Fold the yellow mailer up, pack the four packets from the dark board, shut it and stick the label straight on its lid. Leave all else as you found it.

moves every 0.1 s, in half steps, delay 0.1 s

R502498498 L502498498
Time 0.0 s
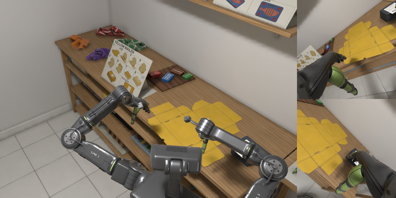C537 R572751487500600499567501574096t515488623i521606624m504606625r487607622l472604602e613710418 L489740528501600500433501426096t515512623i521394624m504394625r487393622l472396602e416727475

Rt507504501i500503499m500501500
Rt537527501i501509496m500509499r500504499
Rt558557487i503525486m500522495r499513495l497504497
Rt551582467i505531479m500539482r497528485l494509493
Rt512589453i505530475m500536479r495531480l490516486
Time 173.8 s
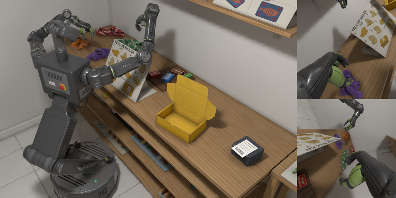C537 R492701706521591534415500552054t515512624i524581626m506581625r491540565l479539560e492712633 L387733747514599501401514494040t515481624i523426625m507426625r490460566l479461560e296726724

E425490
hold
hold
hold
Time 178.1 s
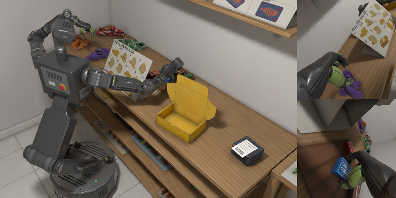C537 R534786689521591535415499553068t515506625i524590626m507589625r491540565l479539559e498751608 L387733747514599501401514494040t515481624i523426625m507426625r490460566l479461560e296726724

Rt500511500i500489500m500488500
Rt500511500i500489500m500488500
Rt500504500i500490500m500495500
Rt500498500i500500499m500499500
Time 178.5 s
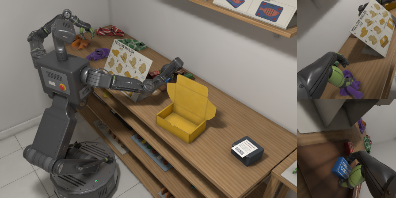C537 R534786689521591535415499553054t515512625i524581626m507580625r491540565l479539560e498751608 L387733747514599501401514494040t515481624i523426625m507426625r490460566l479461560e296726724

Rt500506499i500498499m500497499l500500499
Rt501514498i499496499m500494498r500500498l501500497
Rt501519497i499493499m500492498r500500497
Rt500517498i499493500
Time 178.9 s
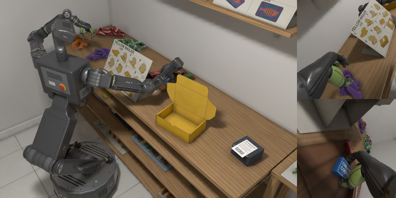C537 R534786689521591535415499553052t516513624i524580625m507580625r491540564l479539558e498751608 L387733747514599501401514494040t515481624i523426625m507426625r490460566l479461560e296726724

Rt500518497i499490499m499490498r500500497l501500497
Rt500517498r500500497
hold
Ri500491499m500490498r499500497l500500498
hold
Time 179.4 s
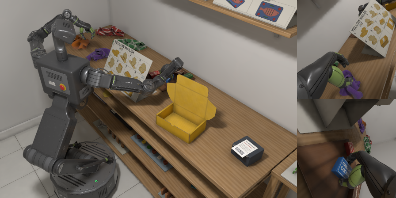C537 R534786689521591535415499553051t515513624i523579625m506579625r491540560l479539555e498751608 L387733747514599501401514494040t515481624i523426625m507426625r490460566l479461560e296726724

Rt500518497r500501497l500500498
R499496497
Rl500501498
hold
Rr499501499
R496496499
Rr499502499l500501499
R498488499 L492486479
